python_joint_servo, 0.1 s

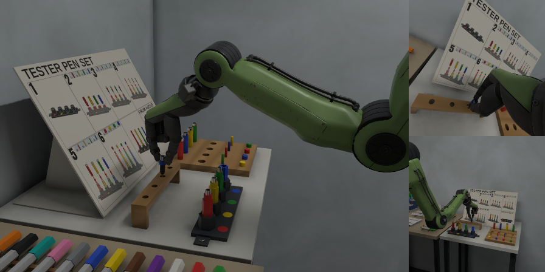R joints 15 11 99 -76 16, 569 -247 940, 4 -1 -100, 96 -27 4, 2, tips 15 34 124, 16 58 126, 6 44 65, -10 41 57. Torso joints 812. Camera 269 366 1208, 31 -90 -31, -94 -34 3
arm.servo_j([0.265, 0.190, 1.731, -1.331, 0.285])
arm.gripper.move(0.002)
arm.move_thumb(0.015, 0.034, 0.124)
arm.move_index(0.016, 0.058, 0.126)
arm.move_middle(0.006, 0.044, 0.065)
arm.move_ring(-0.010, 0.041, 0.057)
torso.move(0.812)

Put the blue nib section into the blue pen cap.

arm.servo_j([0.278, 0.210, 1.822, -1.441, 0.318])
arm.gripper.move(0.000)
arm.move_thumb(0.016, 0.043, 0.122)
arm.move_index(0.017, 0.050, 0.123)
arm.move_middle(0.006, 0.044, 0.063)
